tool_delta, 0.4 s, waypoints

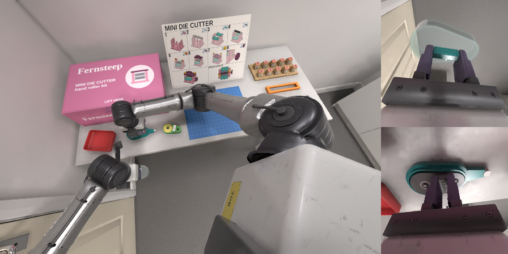R -250 643 247, 0 100 0, 99 0 13, 13. L -225 581 37, 0 100 0, 99 0 12, 39. Base. Camera 676, 0 92 38, 100 0 0

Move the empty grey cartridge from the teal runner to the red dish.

R492486465500500500487 L500500500500500500461 B500500500
